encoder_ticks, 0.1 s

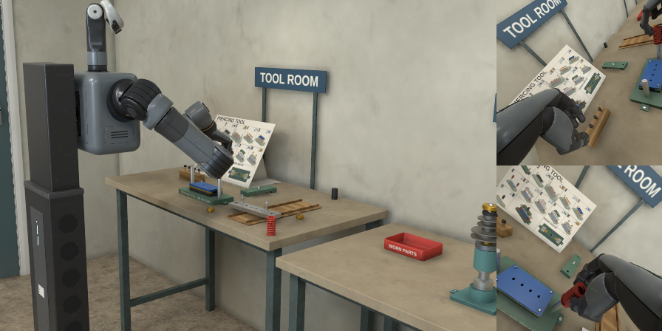R joints 40 30 -56 117 14 -94 71, 530 -3 963, 3 1 -100, 100 0 3, 19, tips 17 30 123, 25 67 124, 6 65 124, -14 43 56. L joints 14 56 4 106 69 -79 -10, 570 390 1013, -1 0 -100, -89 46 0, 18, tips 17 -30 123, 25 -64 124, 6 -64 125, -13 -40 67. Torso joints 687. Base. Camera -763 -1735 1393, 63 75 -20, 77 -64 1
2498,2387,1416,3377,2212,977,2852,19,17,30,123,25,67,124,6,65,124,-14,43,56,2202,2690,2094,3257,2828,1154,1933,18,17,-30,123,25,-64,124,6,-64,125,-13,-40,67,687,0,0,2048

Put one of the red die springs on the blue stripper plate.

2490,2388,1409,3371,2203,989,2854,5,21,60,110,24,50,118,6,50,117,-13,43,56,2202,2690,2095,3256,2828,1154,1933,18,17,-30,123,25,-64,124,6,-64,125,-13,-40,66,687,0,0,2048
